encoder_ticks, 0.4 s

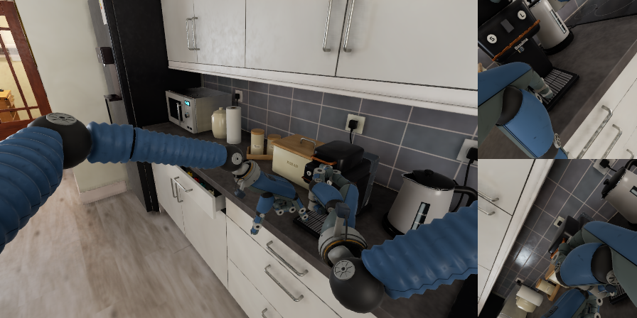R joints 108 19 48 124 -5 91 39, 712 16 260, 69 73 0, 73 -69 -1, 0, tips 53 128 144, 34 172 196, 9 64 103, -18 60 95. L joints 98 30 64 80 -58 -30 -31, 783 68 27, 5 -9 -99, -47 88 -10, 113, tips 27 18 196, 26 -172 195, 11 -70 120, -19 -65 106. Torso joints 297. Camera 109 27 593, 87 25 -43, 27 -96 0
3276,2263,2597,3463,1997,3084,2496,0,53,128,144,34,172,196,9,64,103,-18,60,95,3160,2390,2779,2953,1392,1711,1699,113,27,18,196,26,-172,195,11,-70,120,-19,-65,106,297

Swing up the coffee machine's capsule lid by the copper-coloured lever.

3309,2273,2608,3472,2019,3071,2478,0,53,129,141,42,171,197,9,64,103,-18,60,95,3170,2374,2754,2947,1382,1702,1725,96,27,17,196,28,-162,198,10,-70,120,-19,-65,106,296
